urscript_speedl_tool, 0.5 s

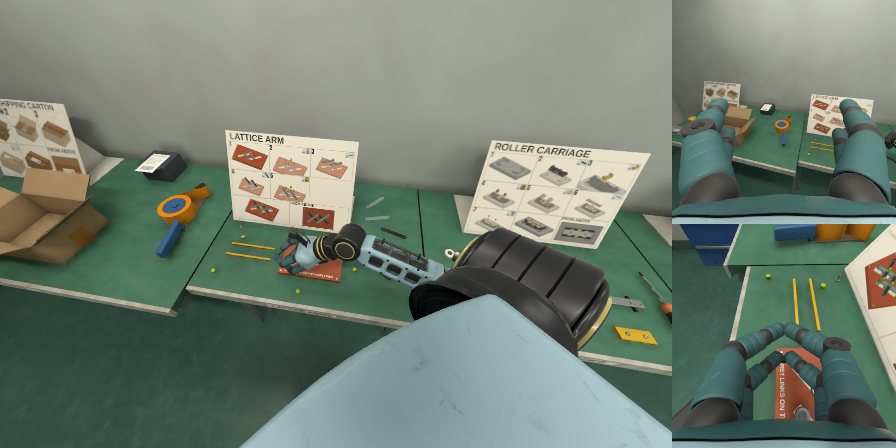R -148 550 320, -82 56 14, 16 0 99, 0, tips 19 -6 131, 19 7 131, -19 8 131, -19 -9 131. L -495 88 -54, -9 7 99, 100 1 9, 112, tips 19 66 131, 19 -66 131, -19 -66 131, -19 66 131. Base. Head -38 51. Camera 628, 0 78 63, 100 0 0

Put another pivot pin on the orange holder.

speedl(in_tool([-0.074, 0.031, -0.054, 0.00, 0.00, 0.00]), a=5) # right
rq_move(255) # right
set_thumb([0.000, 0.000, 0.000]) # right
set_index([0.000, 0.000, 0.000]) # right
set_middle([0.000, 0.000, 0.000]) # right
set_ring([0.000, 0.000, 0.000]) # right
speedl(in_tool([0.001, 0.001, 0.001, 0.00, 0.00, 0.00]), a=5) # left
rq_move(0) # left
set_thumb([0.000, 0.000, 0.000]) # left
set_index([0.000, 0.000, 0.000]) # left
set_middle([0.000, 0.000, 0.000]) # left
set_ring([0.000, 0.000, 0.000]) # left
set_base([0.000, 0.000, 0.000])
set_head([0.00, 0.00])
